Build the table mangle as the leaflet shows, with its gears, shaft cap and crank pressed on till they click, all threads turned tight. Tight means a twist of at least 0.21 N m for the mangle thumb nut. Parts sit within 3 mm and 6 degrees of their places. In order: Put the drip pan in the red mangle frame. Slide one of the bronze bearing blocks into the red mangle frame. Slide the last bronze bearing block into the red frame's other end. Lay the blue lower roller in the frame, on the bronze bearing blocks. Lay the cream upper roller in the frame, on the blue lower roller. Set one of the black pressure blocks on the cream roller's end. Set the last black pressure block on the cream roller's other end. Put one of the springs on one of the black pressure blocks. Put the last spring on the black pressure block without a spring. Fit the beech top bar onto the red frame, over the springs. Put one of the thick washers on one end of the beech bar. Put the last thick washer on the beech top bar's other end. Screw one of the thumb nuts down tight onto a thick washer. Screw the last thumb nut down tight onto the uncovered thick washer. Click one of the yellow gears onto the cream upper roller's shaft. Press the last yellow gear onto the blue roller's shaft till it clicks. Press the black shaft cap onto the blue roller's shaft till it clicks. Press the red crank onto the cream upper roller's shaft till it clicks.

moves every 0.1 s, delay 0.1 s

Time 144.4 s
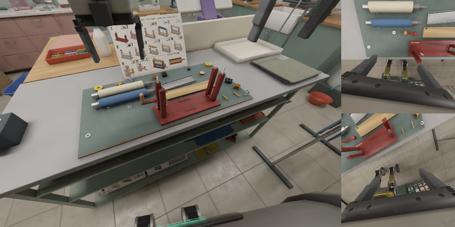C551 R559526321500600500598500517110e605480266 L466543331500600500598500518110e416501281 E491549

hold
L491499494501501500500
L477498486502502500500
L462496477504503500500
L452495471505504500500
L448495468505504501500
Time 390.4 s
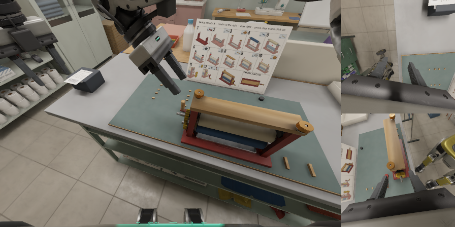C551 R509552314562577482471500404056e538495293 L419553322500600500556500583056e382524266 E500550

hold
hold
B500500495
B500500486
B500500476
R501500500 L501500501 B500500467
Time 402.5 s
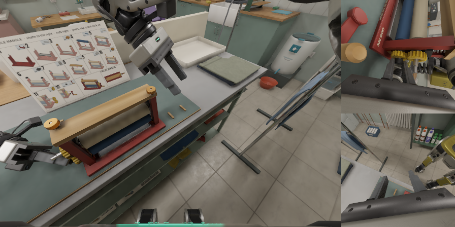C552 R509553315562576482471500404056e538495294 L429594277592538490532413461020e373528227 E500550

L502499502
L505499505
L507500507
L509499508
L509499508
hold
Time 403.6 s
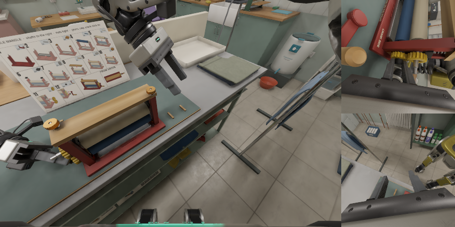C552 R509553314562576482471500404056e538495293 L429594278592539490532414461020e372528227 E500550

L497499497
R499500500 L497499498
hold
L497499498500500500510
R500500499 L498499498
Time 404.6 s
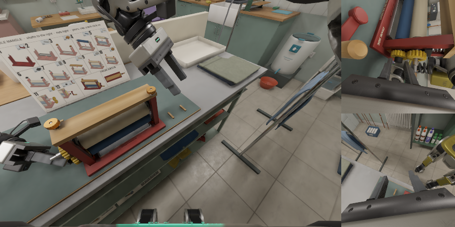C552 R509553314562576482471500404056e538495294 L426594276592539490532414461030e373527225 E500550

L480494487513508506500
L482493489524514511500
L486492492529518512500
L487492494529521512500
L487492496527523512500
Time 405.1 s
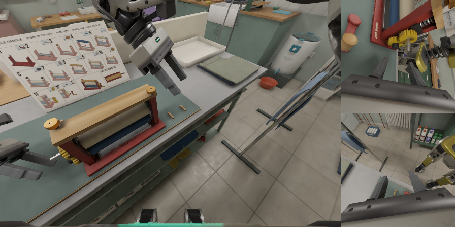C551 R509553315562576482471500404056e538495294 L418590271582556488531439427053e374520218 E500550

L488493497526524511500
L489493499525525509500
L489492502524527508500e502501491
L491493506523528508500e501505494
L493495508522529507500
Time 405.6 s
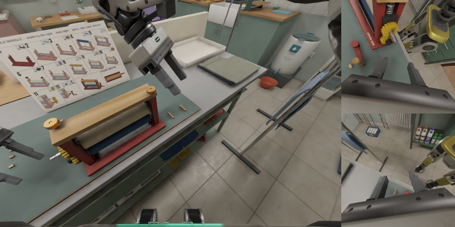C551 R509552314562576482471500404056e538495294 L411585271560579486491489401053e376516211 E500550

L494496510520530506500
L496497512519531505500
L497498512518532504500
L498499512518533503500
L498500512516534501500
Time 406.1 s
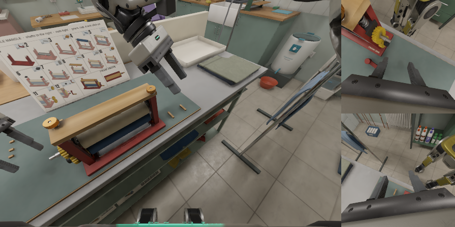C552 R509552314562576482471500404056e538495293 L409584277544589486437519425053e375519215 E500550

L499500512515534500500
L499500512514534500500
L500499512514534499500
L501500512513535497500
L501501511512535496500
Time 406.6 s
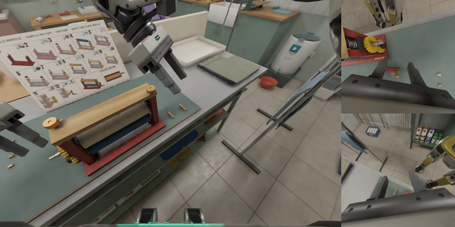C552 R509552314562576482471500404056e538495293 L408583283535592485408532479053e373523220 E500550

L501500511511535496500
L501500512511535495500
L503500511510536494500
L503501511509536493500
L503501511509535492500
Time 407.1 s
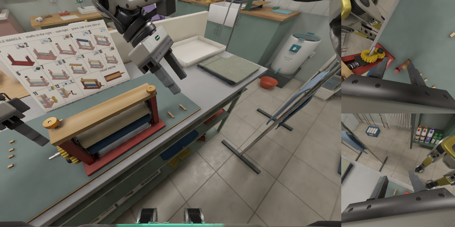C552 R509552314562576482471500404056e538495293 L409583289533593481420538547053e373528229 E500550

L504501511508535490500
L505501510508535490500
L505501510508535489500
L505501510507535488500e503509521
L507502510506535487500e504508522
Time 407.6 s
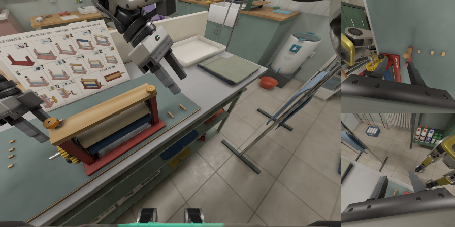C552 R509552314562576482471500404056e538495293 L411584295535590472474537589053e373534239 E500550

L508503510506534486500
L508503510506534485500
L509503510506534485500
L511503509506533484500
L512504508505532483500
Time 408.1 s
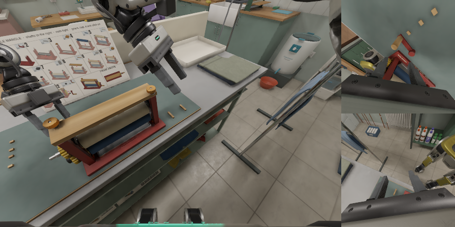C552 R509552314562576482471500404056e538495293 L417586300537583458548522585053e377541254 E500550

L513505507504532483500
L513505506503528484500
L511505505503522487500e510506518
L507503503502512492500e505500509
hold
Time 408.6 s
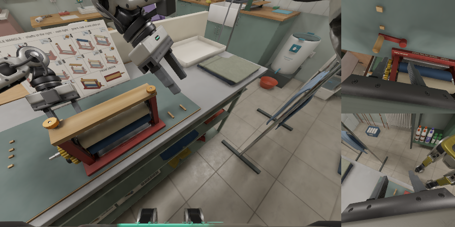C552 R509552314562576482471500404056e538495293 L422588303535577447583501556053e382545263 E500550

L500500500500501500500
hold
hold
hold
hold
L500510500500499500488
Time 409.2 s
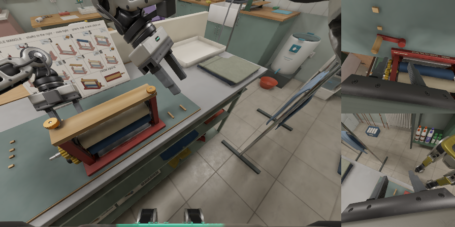C552 R509553314562576482471500404056e538495294 L423588304535576446584500555053e383545264 E500550

L501521501
L501526500
L500525500501500500500
L500522500
L500518500
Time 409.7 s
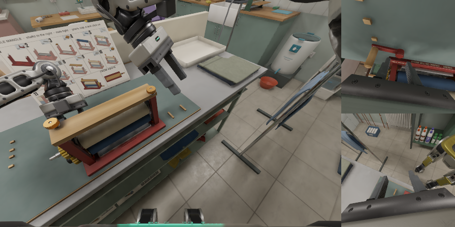C552 R509553314562576482471500404056e538495294 L423599304536577447583500555041e383548264 E500550

L500511500
hold
hold
L500500500500500500460
L500500500500500500460
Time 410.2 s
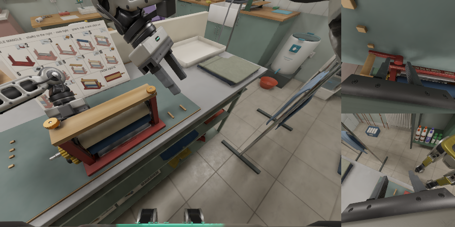C552 R509553314562576482471500404056e538495294 L423603304536577447583500555023e384550264 E500550

L500500500500500500476
hold
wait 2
L500488500
L498475499
L491466496
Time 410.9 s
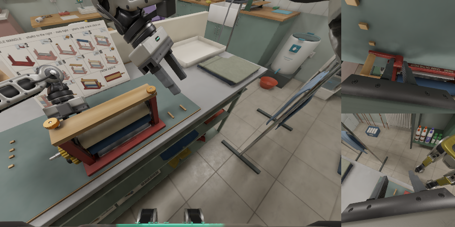C552 R509553314562576482471500404056e538495293 L423600304536577447583500555023e384550264 E500550

L483463490499499500500
L476468481498495502500
L474477474496490504500
L482487477492481507500
L491494484489472510500
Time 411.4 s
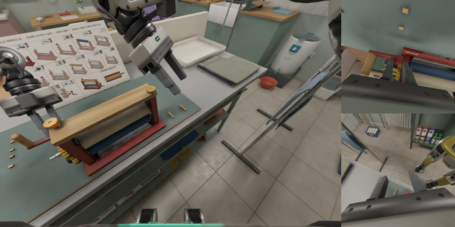C551 R509553315562576482471500404056e538495294 L412584295538577448576506565023e377542254 E500550

L496497489486468512500
L498498490485467512500
L498498490484468511500
L498498490483468511500
L499499491482468510500
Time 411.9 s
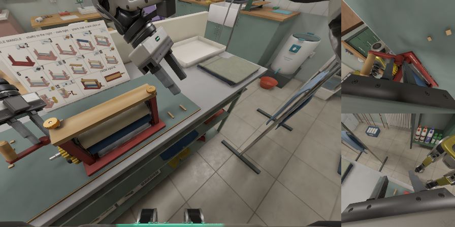C552 R509553314562576482471500404056e538495294 L411583288552573455524539589023e374537243 E500550

L499499491481469509500
L499498491480469509500
L499498492479470508500
L499498492478471507500
L499499491476471507500
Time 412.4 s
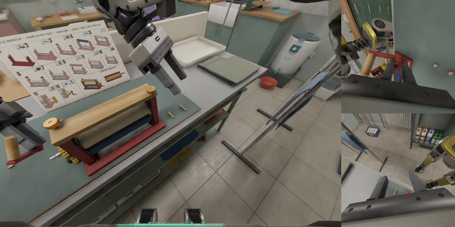C552 R509553314562576482471500404056e538495294 L410582284565567463467568565023e373532234 E500550

L500499492476472507500
L500498492475472506500
L499498492474473505500
L499499492473474504500e500495490
L500499492473475504500e500498490
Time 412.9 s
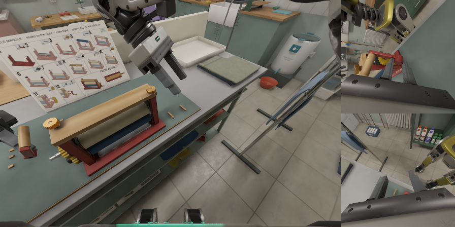C552 R509553314562576482471500404056e538495294 L410581279576558470440580503023e373527228 E500550

L500498492472475503500e501495490
L500499492471476503500
L500500492470477502500
L500499493470479501500
L500499492469480501500
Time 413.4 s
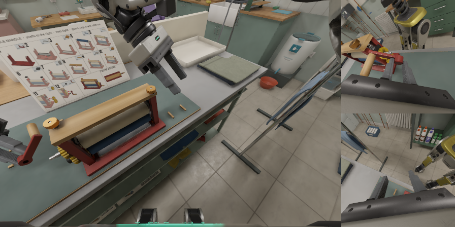C552 R509552314562576482471500404056e538495293 L410581275585547478451560437023e373524223 E500550

L501500492468480501500
L501501492468481500500
L501501492467482499500
L502501493466483498500
L503502493466484498500
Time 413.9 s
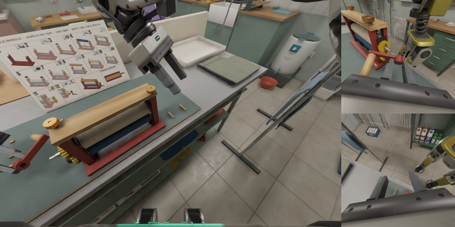C552 R509552314562576482471500404056e538495293 L411581271592535485481508402023e374521221 E500550

L504503494466485498500
L505504495465487497500
L506505496465488496500
L507506497465489496500
L508506499464490496500
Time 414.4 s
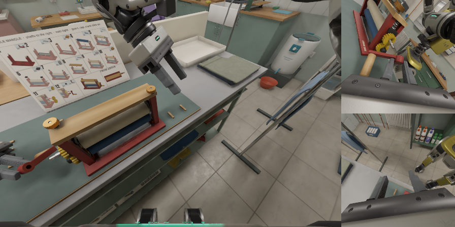C552 R509552314562576482471500404056e538495293 L413583268597521491504446416023e374521223 E500550

L508506500464491495500
L508506502464492495500
L509506503463493494500
L509506504464494494500
L508506504469496495500
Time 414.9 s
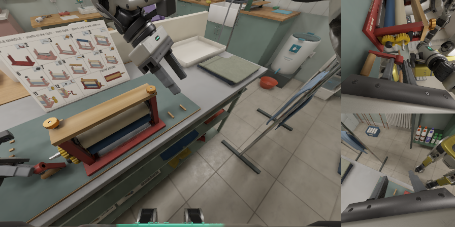C552 R509552314562576482471500404056e538495293 L418587269600506497505405471023e373525227 E500550

L507506504476498496500
L504505502486499497500
hold
hold
hold
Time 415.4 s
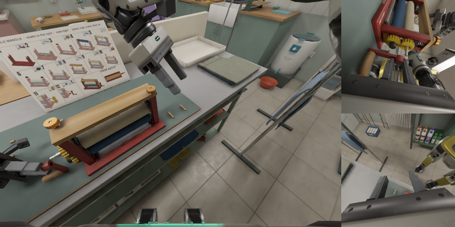C551 R509552315562577482471500404056e538495294 L420587270600498499498400499023e372530229 E500550

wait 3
L503498498499500503500
L505491497499499504500
L506489499
L506492502501500501500
L506497504
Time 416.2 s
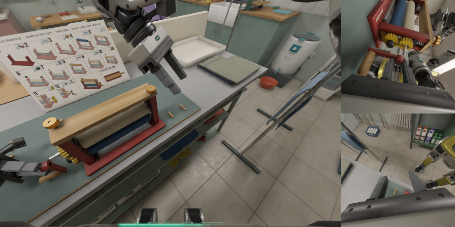C552 R509552314562576482471500404056e538495293 L422584269600502500502400501023e373525227 E500550

L505499505
L506500506
L506499506
L505499506500499500500
hold
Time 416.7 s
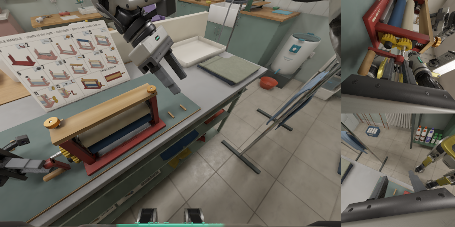C551 R509552315562576482471501404056e538495294 L424584271600502499502400501023e373526228 E500550

hold
L502502502
L499505499
L500505500
R500500500 L502502501
